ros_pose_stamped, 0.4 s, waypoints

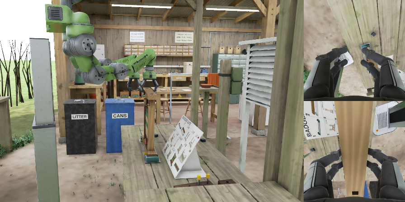R 557 48 1125, -1 1 -100, -97 25 1, 50, tips 18 -32 145, 18 34 146, -18 34 146, -18 -33 145. L 575 420 1097, -2 -7 -100, 82 -57 2, 34, tips 18 25 147, 18 -25 147, -18 -25 147, -18 25 146. Base. Camera -75 -1495 1364, 38 91 -18, 92 -39 1
right_pose: {position: {x: 0.5566, y: 0.0477, z: 1.1254}, orientation: {x: 0.611, y: -0.792, z: -0.006, w: 0.001}}
right_gripper: {position: 0.0502}
right_thumb: {thumb_x: 0.0183, thumb_y: -0.0322, thumb_z: 0.1454}
right_index: {index_x: 0.0184, index_y: 0.0340, index_z: 0.1460}
right_middle: {middle_x: -0.0184, middle_y: 0.0337, middle_z: 0.1459}
right_ring: {ring_x: -0.0184, ring_y: -0.0326, ring_z: 0.1455}
left_pose: {position: {x: 0.5753, y: 0.4201, z: 1.0974}, orientation: {x: 0.885, y: 0.465, z: -0.027, w: 0.026}}
left_gripper: {position: 0.0339}
left_thumb: {thumb_x: 0.0185, thumb_y: 0.0249, thumb_z: 0.1466}
left_index: {index_x: 0.0184, index_y: -0.0250, index_z: 0.1470}
left_middle: {middle_x: -0.0184, middle_y: -0.0253, middle_z: 0.1469}
left_ring: {ring_x: -0.0184, ring_y: 0.0251, ring_z: 0.1464}
base: {forward: 0.0000, left: 0.0000, turn_left: 0.000}

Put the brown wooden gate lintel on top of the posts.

right_pose: {position: {x: 0.5564, y: 0.0475, z: 1.1103}, orientation: {x: 0.610, y: -0.792, z: 0.000, w: -0.002}}
right_gripper: {position: 0.0358}
right_thumb: {thumb_x: 0.0184, thumb_y: 0.0150, thumb_z: 0.1204}
right_index: {index_x: 0.0204, index_y: -0.0300, index_z: 0.1010}
right_middle: {middle_x: -0.0164, middle_y: -0.0293, middle_z: 0.1009}
right_ring: {ring_x: -0.0164, ring_y: 0.0294, ring_z: 0.1035}
left_pose: {position: {x: 0.5749, y: 0.4199, z: 1.0977}, orientation: {x: 0.885, y: 0.465, z: -0.027, w: 0.026}}
left_gripper: {position: 0.0347}
left_thumb: {thumb_x: 0.0183, thumb_y: 0.0251, thumb_z: 0.1463}
left_index: {index_x: 0.0184, index_y: -0.0254, index_z: 0.1465}
left_middle: {middle_x: -0.0184, middle_y: -0.0252, middle_z: 0.1470}
left_ring: {ring_x: -0.0184, ring_y: 0.0262, ring_z: 0.1468}
